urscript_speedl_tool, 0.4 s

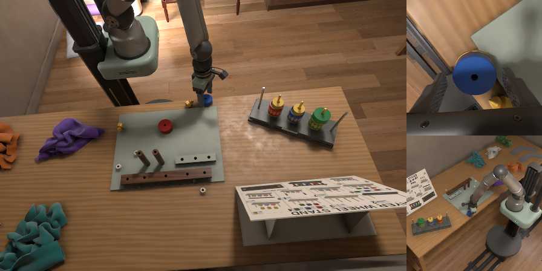R -42 793 601, 1 99 -15, -41 -14 -90, 72. Base. Camera 833, -6 88 47, 100 6 0

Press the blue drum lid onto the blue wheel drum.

speedl(in_tool([-0.001, 0.000, 0.041, 0.00, 0.00, 0.00]), a=5)
rq_move(88)
set_base([0.000, 0.000, 0.000])
